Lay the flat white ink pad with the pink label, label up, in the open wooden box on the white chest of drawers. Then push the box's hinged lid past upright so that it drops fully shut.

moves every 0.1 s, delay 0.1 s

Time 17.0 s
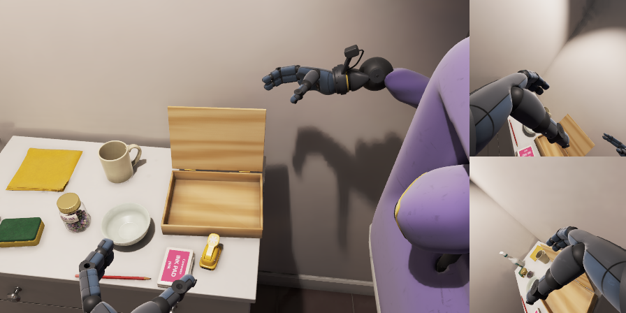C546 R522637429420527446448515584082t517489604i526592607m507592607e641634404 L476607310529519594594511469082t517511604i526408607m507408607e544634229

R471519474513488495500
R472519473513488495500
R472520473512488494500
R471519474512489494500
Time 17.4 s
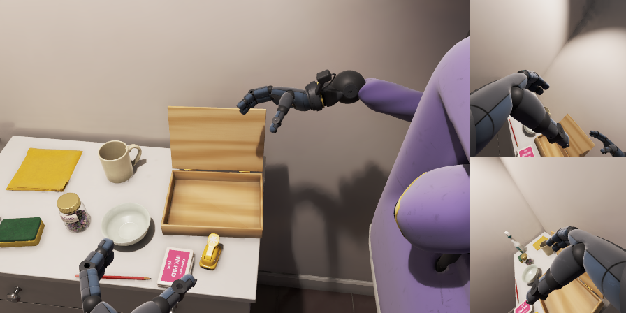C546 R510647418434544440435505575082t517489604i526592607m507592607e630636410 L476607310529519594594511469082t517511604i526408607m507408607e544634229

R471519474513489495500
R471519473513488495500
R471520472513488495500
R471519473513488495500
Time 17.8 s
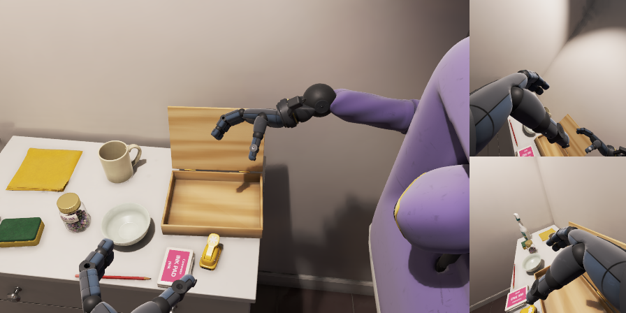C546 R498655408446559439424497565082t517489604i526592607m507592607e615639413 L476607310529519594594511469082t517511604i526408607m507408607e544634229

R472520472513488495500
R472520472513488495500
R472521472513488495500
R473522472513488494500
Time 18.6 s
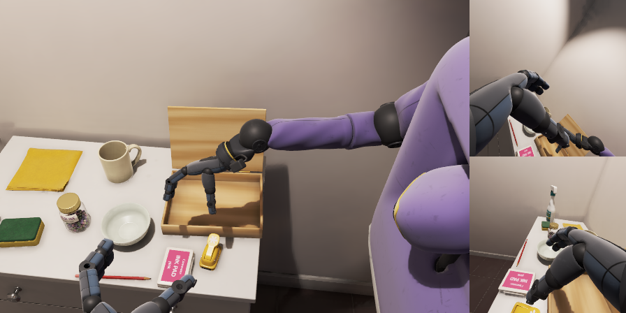C546 R475677386479587455405493531082t517489604i526592607m507592607e581639408 L476607310529519594594511469082t517511604i526408607m507408607e544634229

R480528476512489495500
R484526479511490496500
R489520483509492497500
R494513489506495498500
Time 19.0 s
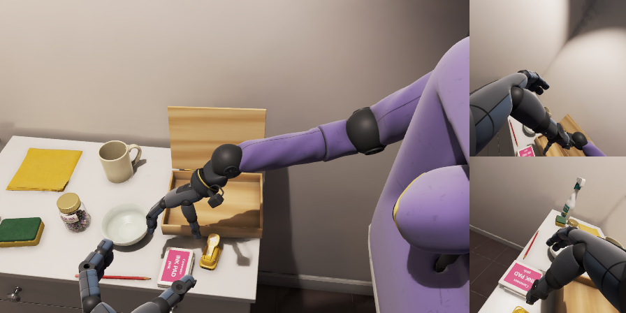C546 R468689378491594467401496516082t517489604i526592607m507592607e568636401 L476607310529519594594511469082t517511604i526408607m507408607e544634229

R498507495503498499500
hold
hold
hold
hold
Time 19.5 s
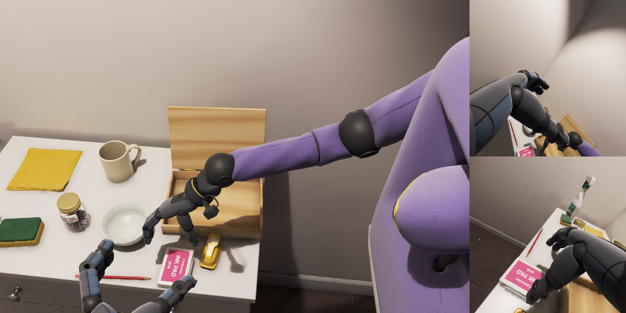C546 R467691377493595469401497514082t517489604i526592607m507592607e566636399 L476607310529519594594511469082t517511604i526408607m507408607e544634229

hold
R502497499
hold
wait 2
R503507498t500501500i500499500m500499500
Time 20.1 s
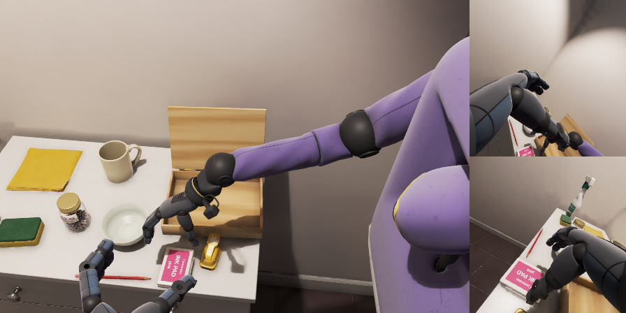C546 R467691377492595469401497514082t517489604i526592607m507592607e566636399 L476607310529519594594511469082t517511604i526408607m507408607e544634229

R504515495t500509502i500494501m500497500
R504523491t500503501i500496500m500496500
R503527490
R501527490
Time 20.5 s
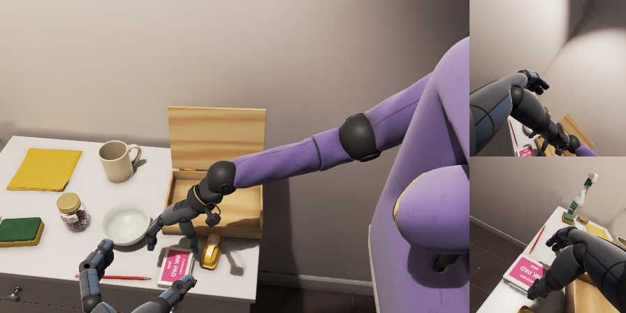C546 R468699375493595469401497514079t517494606i526588607m507588607e565637395 L476607310529519594594511469082t517511604i526408607m507408607e544634229

R500524491
R499519492
R500514494
R501509497
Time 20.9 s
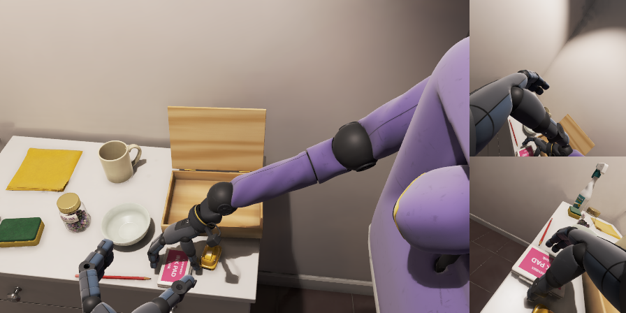C546 R467710371492595469401497514079t517492605i526588607m507588607e560635388 L476607310529519594594511469082t517511604i526408607m507408607e544634229

R501506498
hold
hold
hold
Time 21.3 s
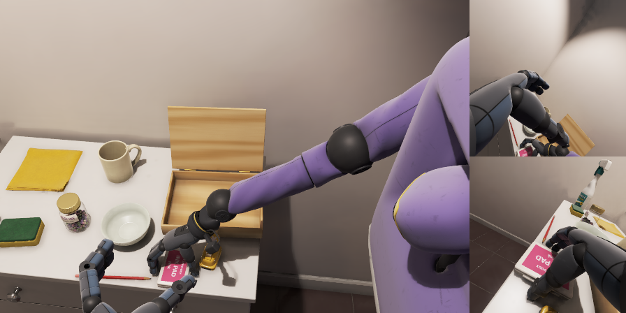C546 R467712371492595470401496514079t517492605i526588607m507588607e558634387 L476607310529519594594511469082t517511604i526408607m507408607e544634229

hold
hold
R503499499m500501500
hold
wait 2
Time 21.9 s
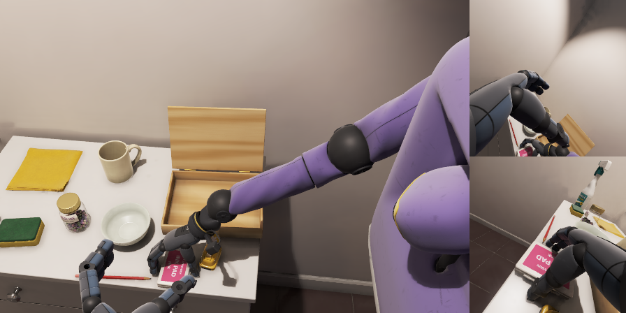C546 R467712371492595470401496514080t517492605i526589606m507589606e558635387 L476607310529519594594511469082t517511604i526408607m507408607e544634229

Rt500512500i500488500m500488500
hold
Rt500505500i500499500m500499500
Rt500509500i500494500m500497500
Rt500517500i500488499m500494500
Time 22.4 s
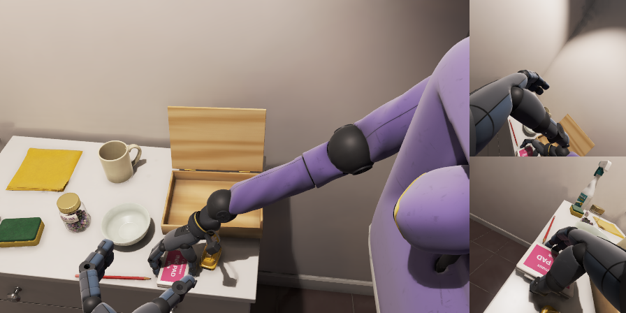C546 R467711370492595469401496514063t517502606i526581607m507581607e558635387 L476607310529519594594511469082t517511604i526408607m507408607e544634229

Rt501525499i500481499m500489500
hold
Rt501524498i500482498m500490500
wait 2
R502495500
R502485500
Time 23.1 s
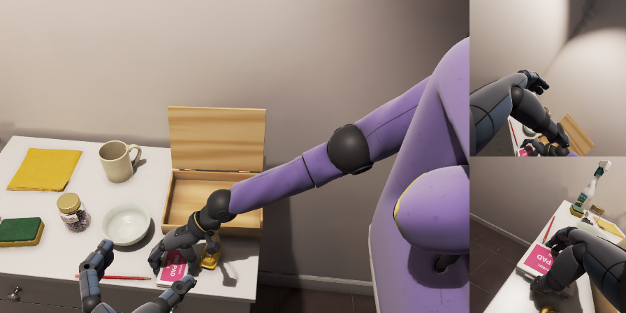C546 R467711370492595470401496514060t517503606i526579607m507579607e559635387 L476607310529519594594511469082t517511604i526408607m507408607e544634229

R502474501500505500500
R504468504500513500500
R506469509500518500500
R507473516500519500500e519510502
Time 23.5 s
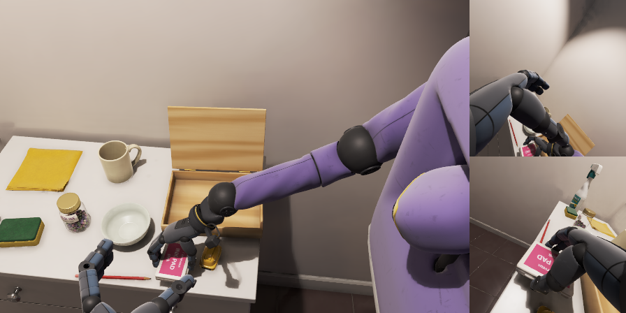C546 R469700372488595471404497529060t517504606i526579607m507579607e568640389 L476607310529519594594511469082t517511604i526408607m507408607e544634229

R510481522500519500500e517506506
R512489527500520500500e516506503
R514495529500520500500e515506503
R514498529500519499500e512504506
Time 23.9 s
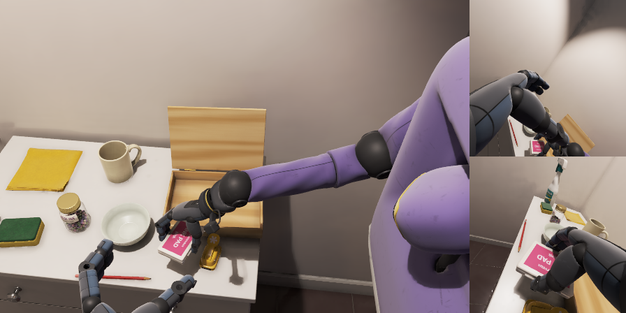C546 R472695381481595475415496552060t517504606i526579607m507579607e576643391 L476607310529519594594511469082t517511604i526408607m507408607e544634229

R514500529501519499500e510503503
R514500528501519500500
R514500528500519500500
R514500529500519500500
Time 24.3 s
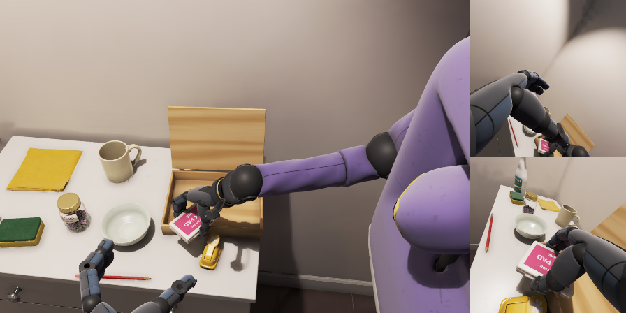C546 R478695393475595482433496574060t517504606i526579607m507579607e581645391 L476607310529519594594511469082t517511604i526408607m507408607e544634229

R514500528500519500500e504501501
R514500528500519499500e502499507
R513500529500519499500e500499505
R513500528500519500500
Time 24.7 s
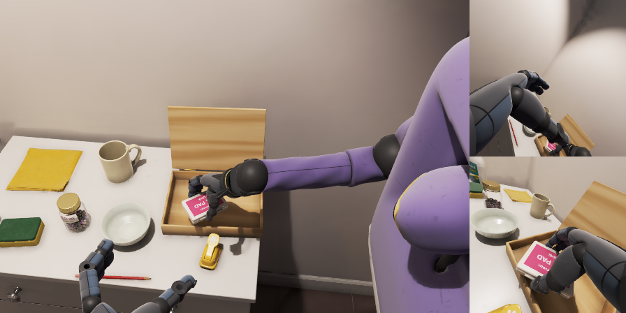C546 R484695406471595489457497590060t517504606i526579607m507579607e583645392 L476607310529519594594511469082t517511604i526408607m507408607e544634229

R512500524500517500500
R510499518501513500500
R506499511501508500500
hold
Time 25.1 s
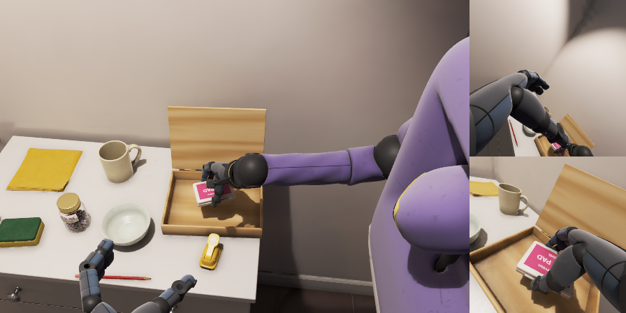C546 R488695416469595497478496597060t517504606i526579607m507579607e584646391 L476607310529519594594511469082t517511604i526408607m507408607e544634229

hold
hold
hold
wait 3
R500506499500505499500e492497502
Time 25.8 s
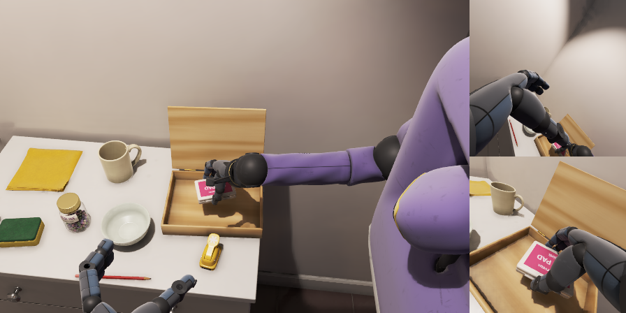C546 R488696416469595497479496598060t517504606i526579607m507579607e583646391 L476607310529519594594511469082t517511604i526408607m507408607e544634229

R500514499499510499500e486495501
R500519500499513500500e482494498
R500521499500514500500e480494495
R501517498500512500500e481495493
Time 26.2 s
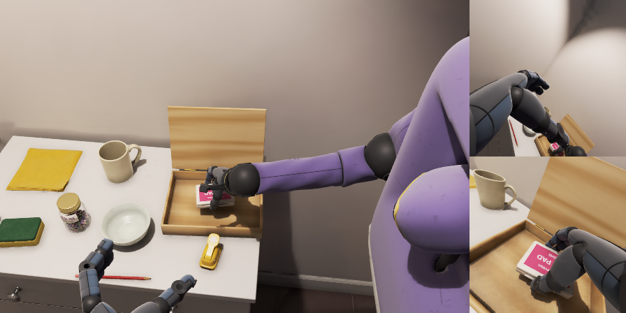C546 R488704416469595502497497600060t517504606i526579607m507579607e577644390 L476607310529519594594511469082t517511604i526408607m507408607e544634229

R501511499500508500500
R501507499500504500500
R501505499
R501505500
